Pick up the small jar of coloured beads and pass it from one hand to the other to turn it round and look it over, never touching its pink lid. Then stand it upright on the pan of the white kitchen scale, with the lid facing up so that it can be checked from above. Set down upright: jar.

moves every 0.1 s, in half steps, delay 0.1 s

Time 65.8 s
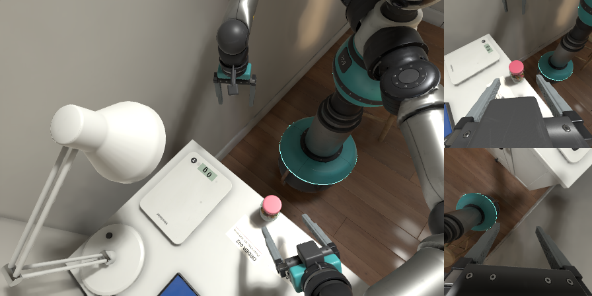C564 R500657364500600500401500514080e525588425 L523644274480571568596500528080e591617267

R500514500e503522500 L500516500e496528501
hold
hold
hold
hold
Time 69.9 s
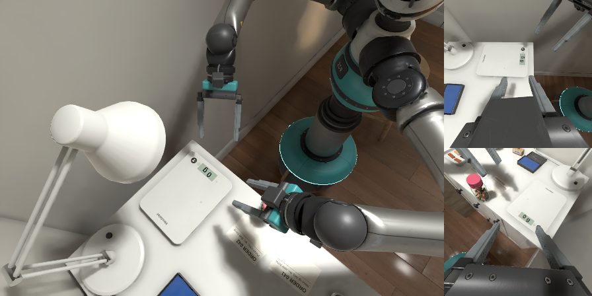C564 R488646329491575434401500513080e520602430 L501639290442571541557500582047e602612268

R500500500 L505500503500506500533
L514502504499512498500
L525506507499522498500
L535510510499530498500
L538518507497534497500
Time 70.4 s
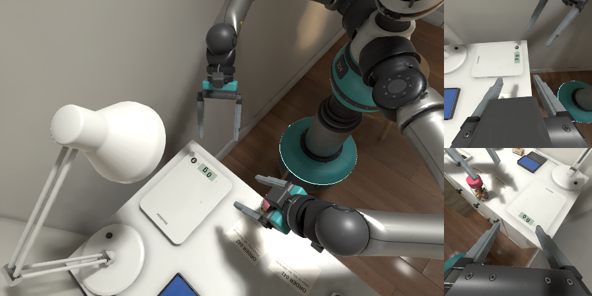C564 R488646329491575434401500513080e520602430 L506640292449572548569500572077e602612268

L535526504499538498500
L531530502500540500500
L527532501500540500500
L523536499503538500500
L520538496503536500500
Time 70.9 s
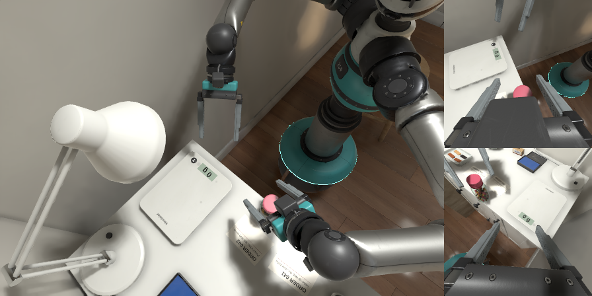C564 R488646329491575434401500513080e520602430 L514648292470572563590500544080e598616268

L519542491501530502500
L515546490501522502500
L511548488
L506544489500504500467
L505532490500500500500
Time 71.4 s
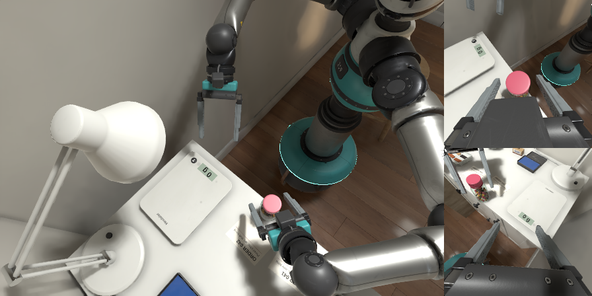C564 R488646329491575434401500513080e520602430 L518660290481571568596500527077e594619267

L502520493
hold
L500502500
hold
hold
L500500500500500500495
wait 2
R500498497498500501500 L500492500500496500500
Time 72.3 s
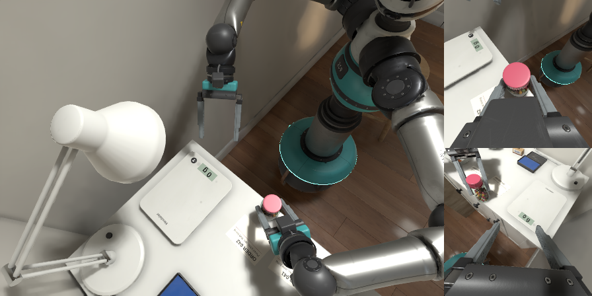C564 R488646329491575434401500513080e520602430 L518663289480571568596500528050e595619267

R498498494496500501500 L498480501500488500500
R496496490493500501500 L497460500500478500500
R494494484490500501500 L499446498500472500500
R493490477487500500500 L496436498500466500500
R493488474486500502500 L492432499500464500500
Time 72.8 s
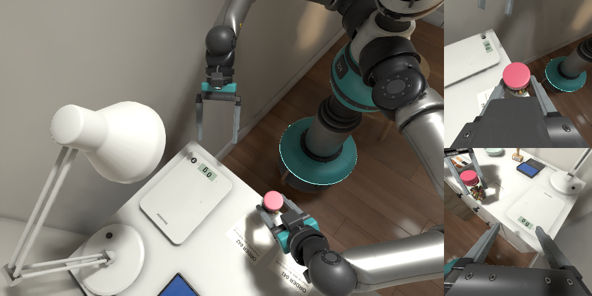C564 R487644325491570429401501513080e520604430 L517652288466571562588500548050e603612269

R491486471481500503500 L480436501500462500500
R488484468480500504500 L469446503500462500500
R488484468480500504500 L451464505503462500500
R488482468480500504500 L438480508503464500500
R488484468480500501500 L431488509500464500500
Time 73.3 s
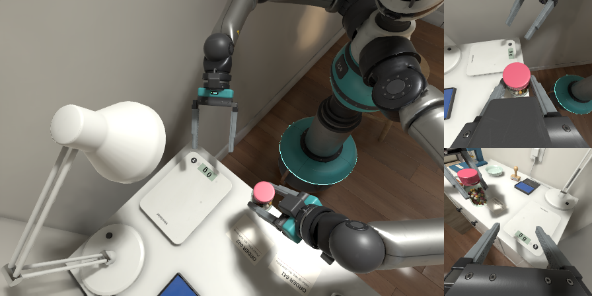C564 R484640317489556418401500513080e519610428 L507640290447570547566500575050e605608270

R488484468480502501500 L431490509499462498500
R491488468481500503500 L431494509500460500500e461510494
R491490471481500503500 L433496511500462500500e452520494
R493496480486500502500 L443494507500468500500e454520495
R497498484491500502500 L456494501501474502500e472494501
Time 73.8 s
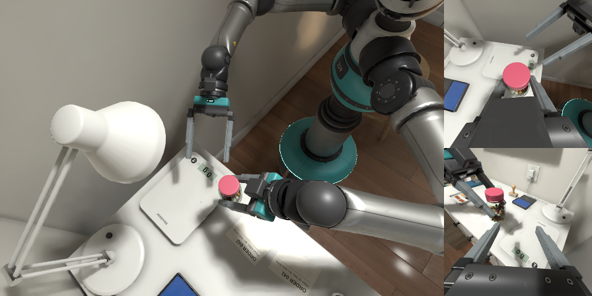C564 R481637309488541410401500513080e518617424 L489638292435571527538500593050e593612268

R500498487491500502500 L463492500501478502500e479454510
R498498489491500502500 L460494506498478501500e479438515
R496502490493500501500 L456496507498474501500e470434521
R498502489494500500500 L460498506501478502500
R498500491496500501500 L474498504501486502500
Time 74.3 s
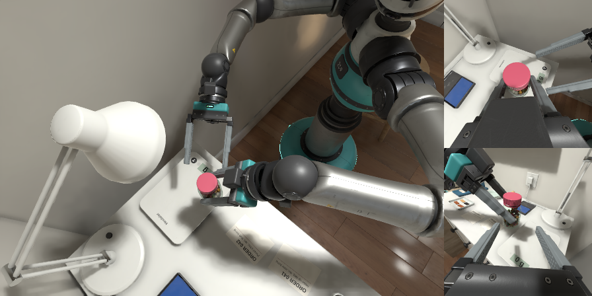C564 R481637306488535407401500513080e518621422 L478637293430571512517500598050e586597272

R500502494 L486500502500492500500
L496498501
hold
hold
hold
